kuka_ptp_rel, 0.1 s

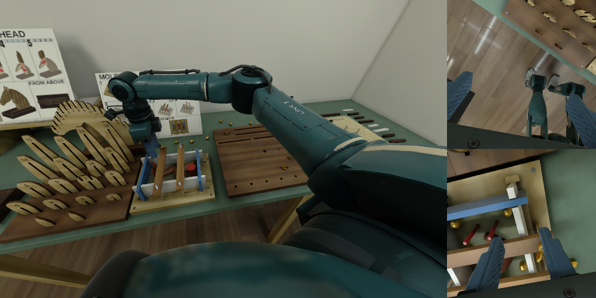R joints 94 12 -94 67 96 -89 -14, 541 -37 93, -1 0 -100, 94 -35 -1, 42. L joints -25 135 36 91 130 -92 25, 437 325 298, 0 0 -100, 0 -100 0, 110. Torso joints 377. Base. Head -31 43. Camera 99 -43 441, 62 -38 -68, -52 -85 0

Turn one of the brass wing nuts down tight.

R: PTP_REL {A1 0.01, A2 1.27, A3 0.11, A4 1.16, A5 -0.12, A6 -0.08, A7 -0.11}
R: GRIP(42.4)
L: PTP_REL {A1 0.05, A2 -0.04, A3 -0.01, A4 0.05, A5 -0.01, A6 -0.01, A7 0.01}
